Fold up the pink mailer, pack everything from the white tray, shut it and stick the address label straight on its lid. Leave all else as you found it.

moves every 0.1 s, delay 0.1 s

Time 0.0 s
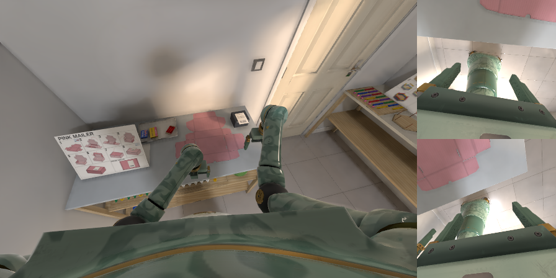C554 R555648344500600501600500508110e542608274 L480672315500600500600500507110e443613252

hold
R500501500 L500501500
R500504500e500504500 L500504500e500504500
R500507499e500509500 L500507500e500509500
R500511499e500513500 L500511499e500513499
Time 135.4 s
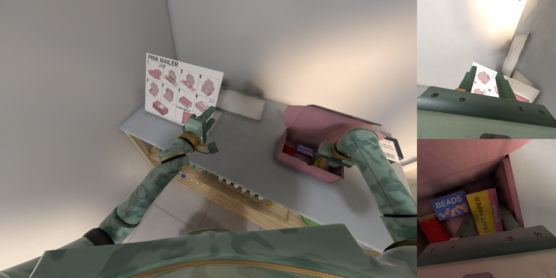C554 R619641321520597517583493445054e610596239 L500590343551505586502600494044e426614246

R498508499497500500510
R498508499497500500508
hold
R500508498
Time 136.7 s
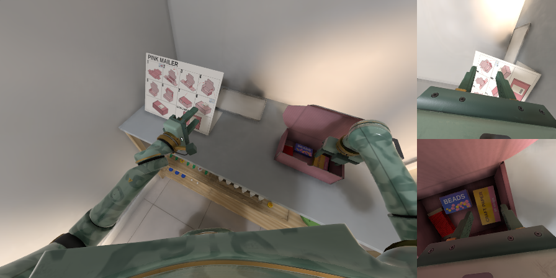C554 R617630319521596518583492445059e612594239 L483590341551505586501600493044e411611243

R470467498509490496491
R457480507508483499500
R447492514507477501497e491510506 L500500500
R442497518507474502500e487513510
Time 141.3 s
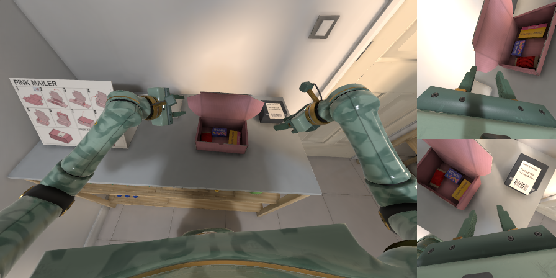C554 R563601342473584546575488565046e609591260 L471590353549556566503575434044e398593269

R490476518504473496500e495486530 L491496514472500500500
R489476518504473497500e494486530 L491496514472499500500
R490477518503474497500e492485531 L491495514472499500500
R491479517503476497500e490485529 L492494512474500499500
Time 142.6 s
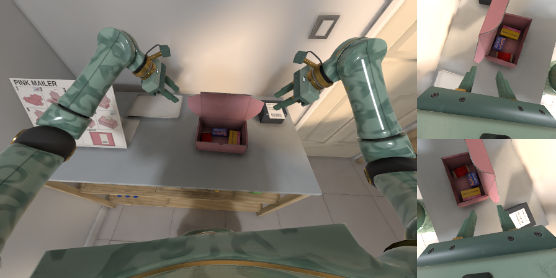C554 R557587354456585531523478595046e604580282 L465587363549584522504522403044e405568293

L500499499
hold
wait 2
R497510518 L508511517
R494520535500501500500 L516522533
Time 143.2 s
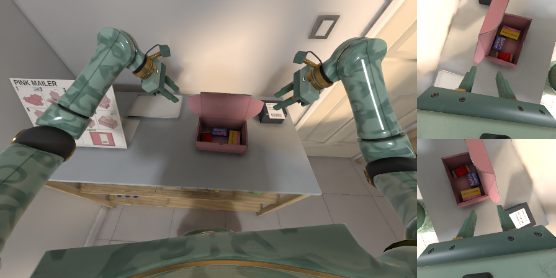C554 R557587356456585531523477595046e604580282 L466588364549584522504523403044e405568293

R491525534 L518526531
R490523523 L516524520
R489521512e480512505 L514521510
R489520506501500500487e483512501 L512520504501500501489
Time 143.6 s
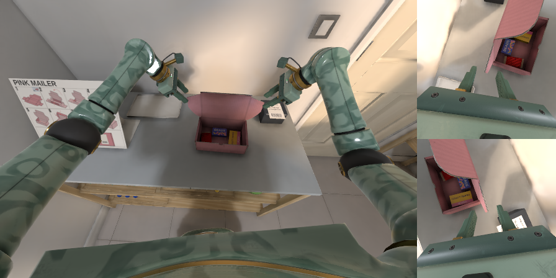C554 R553597368456585530524478595046e594583288 L473598375549584521504522402044e418567297

R492513499 L507514497
R497505491500501500477 L502505490500499500479
R499501485 L499502485
R498500485501500500479 L498501485500500500479
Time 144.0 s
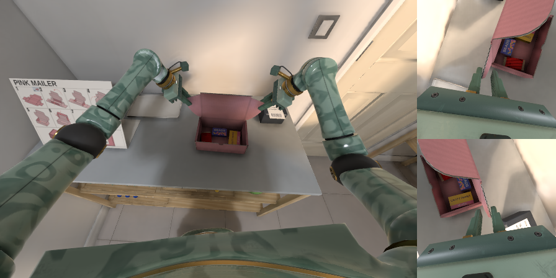C554 R550603366457585531524478595021e590588287 L475604373549585521504522403021e420570297

R498501488 L499501487
R499501490500502500500 L500501490500499499500
R498502490500511502500 L500501490500489497500
R496502489500521505500e500515482 L501501489500478495500
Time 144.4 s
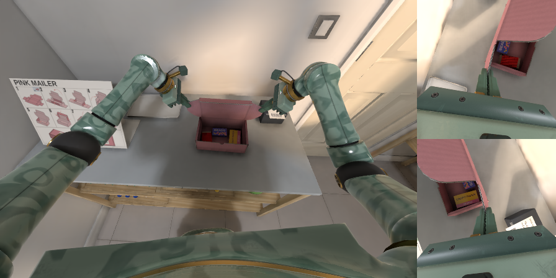C554 R549603361457584533528478593002e593590283 L475604368549584523507522403002e416574294

R494502489500526506500e497518481 L503502488499474494500
R493502490500527506500e495516482 L504502489499474493500
R493503491500527506500e491515485 L506502490499474493500
R492503492500527505500e487515488 L507502490499474494500
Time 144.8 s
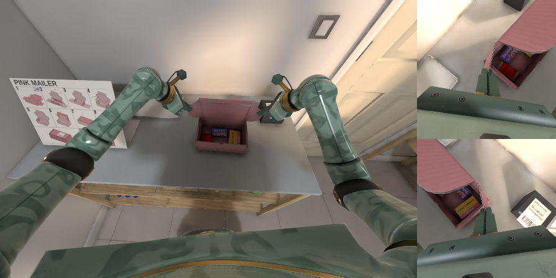C554 R547604357466580549564481575002e593597274 L476605363543580541547519414002e410581287

R491503493500526505500e483514491 L508502490499474494500
R491502494500526506500e479514493 L508502492499474493500e513516491
R490502495500526506500e474514496 L509501493499474493500
R489502496500526505500e469514498 L510501493499474494500
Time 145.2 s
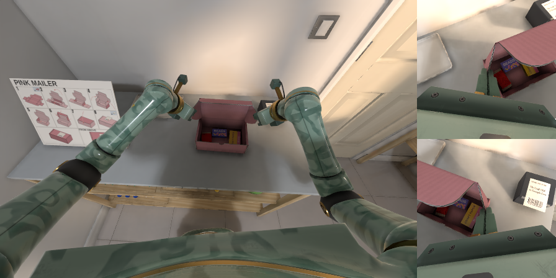C554 R543605354481577561590488542002e585603269 L480606360530577556579512440002e412588283

R489502497501526506500e465512498 L510501494500474494500
R489502497502526506500e464511496 L511502495501475493500
R489503495504525506500e467510493 L511503494503475492500
R489506494507523505500e478509487 L510505492507477492500
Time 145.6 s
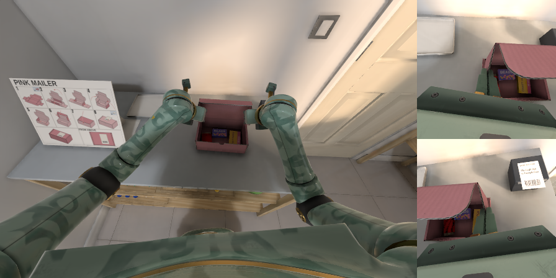C554 R538605353501574567600497502002e570609268 L484607357513574566597504477002e423594280

R493512490515514502500e510507475 L505511488515486494500
R497518485523505499500e539504464 L500518484523495496500
R499522483526501497500e547499462 L498522483526500497500
R500523485527500496500e537496468 L498523485527500497500
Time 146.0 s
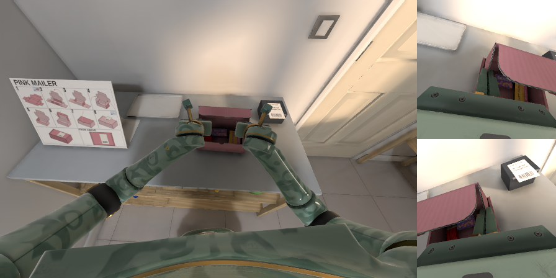C554 R535611348511553584599503484002e574612257 L486612352505553585600498495002e424602271

R500525488527500496500e525496474 L498525487527500497500
R500524490525500496500e512498481 L499525489525501497500
R499516494515500497500 L499517493516501498500
R500506498 L500507496
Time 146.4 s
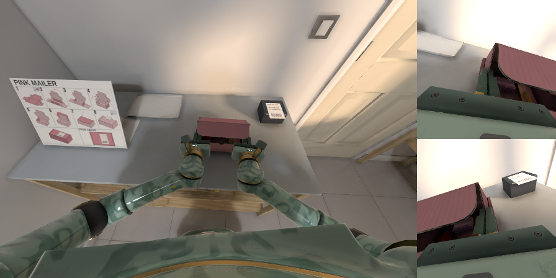C554 R535621343512517598599505487002e586611245 L485622347507517598600496493002e417607261

L500502498500501500500
hold
R500500500499501499518
R500499496
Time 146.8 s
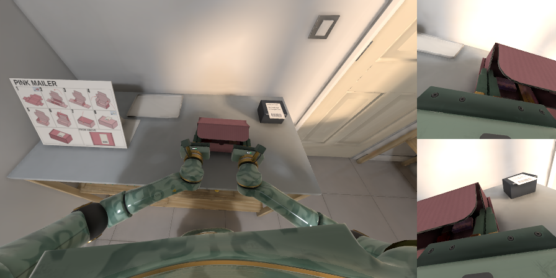C554 R535622342512515598599505487005e586611245 L485623347507515599600496493002e417607259

R499498490500500500503
R497497479500500500500 L500501500
R499495471
R515494474
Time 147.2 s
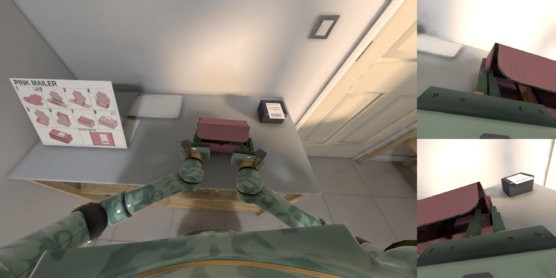C554 R534621336512516598599505487022e586611241 L485623347508515599600496493002e417607259

R531493484498500500503e533483487
R532491499489496501500e538479502
R524488513480493502503e534479516
R514486519475492502500e525481529
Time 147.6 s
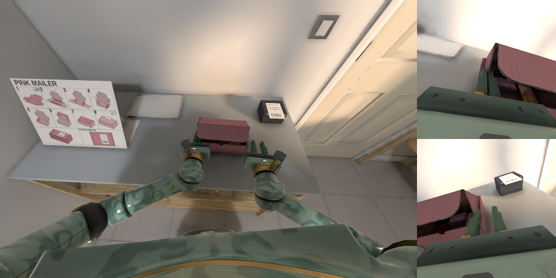C554 R545617331508527596599504490028e598605236 L485623347508515599600496493002e417607259

R507484519473491502503e517483538
R504485518472490503500e512483543
R502486518473489504507e509481546
R499488520475487506500
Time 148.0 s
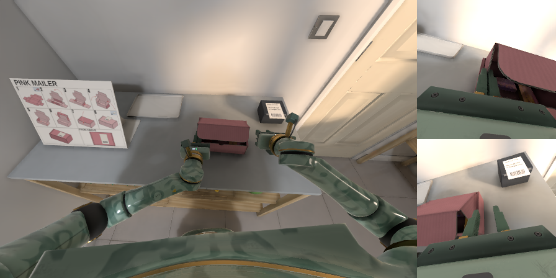C554 R549611340494562578600506503038e606597251 L485623347508515599600496493002e417607259

R495491524477485508512
R488496528482483513500
R482501531487481517513e489494527
R479504533491480519500e481501525
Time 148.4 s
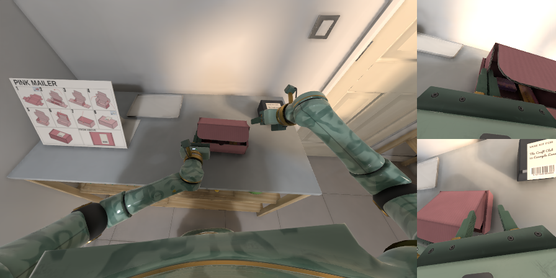C554 R545608351468580551594523523062e608588269 L485623347508515599600496493002e417607259

R478505533492480520514e474502528
R476507533493481520500e467501533
R473510531494483518515e461499535
R467516522496488513500
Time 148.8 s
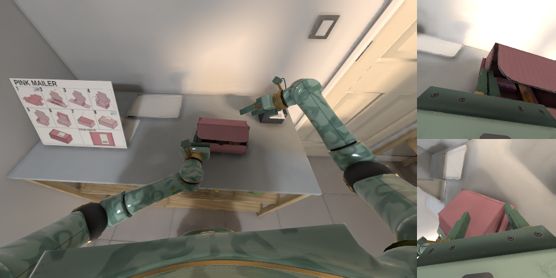C554 R535610366434570527573552545090e597588282 L485623347508515599600496493002e417607259

R465523512498494507500
R475526503
R487526497
R495520493499501499500
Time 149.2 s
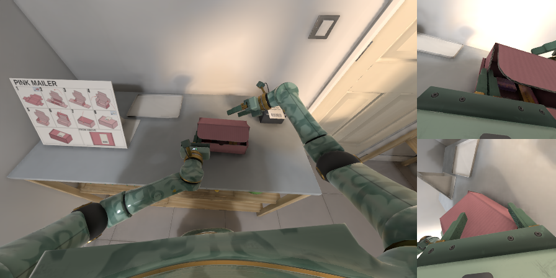C554 R523619370425564519563559550092e583589290 L485623347508515599600496493002e417607259

R498511492 L500501499499500500518
R499504495 L500500495
L499498489499500500514
L498496479
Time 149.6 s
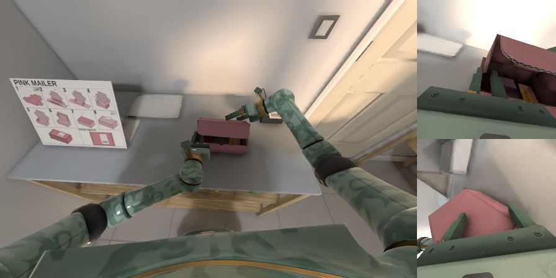C554 R522623368426564519564560549092e582592288 L485623345508516598600496493021e417608259

L494495472e488503484
L480493478e475497486
L466491487499500500506e465491489
L466480491492501502500
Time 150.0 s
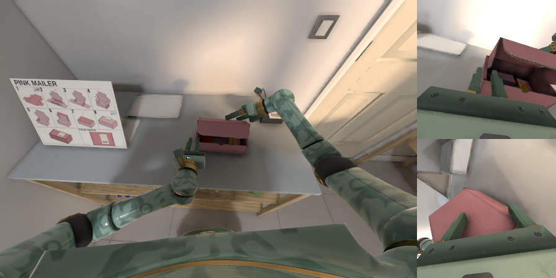C554 R522623368426564519564560549092e582592288 L479620335508517598600496493027e410608253

L476467491485501503508
R501500499 L489458490480501504500e496494510
L502458491477502505512e520502520
L522468499478502504500e552510528
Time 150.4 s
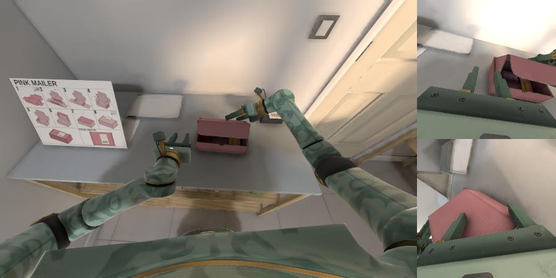C554 R523623368426564519564560549092e582592288 L471606331509540591600498491047e401604252

L539479507480501503515e577511531
L548486509483500502500e581504526
L550492507488500502517e571496518
L550499503494500501500e554493512
